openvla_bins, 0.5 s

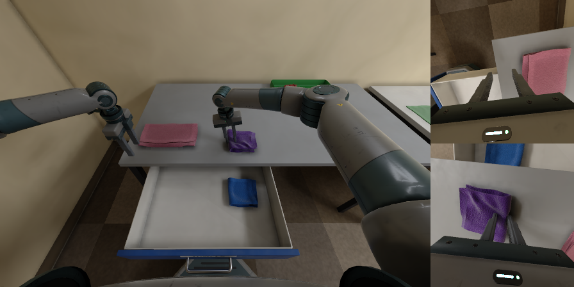R 83 -19 818, 20 64 74, -98 13 15, 29. L -362 18 690, 0 66 76, 0 -76 66, 56. Base. Head 0 49. Camera 1424, 0 -66 -75

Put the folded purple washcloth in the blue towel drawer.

132 128 127 128 141 116 36 128 128 128 128 128 128 111 128 128 128 128 128
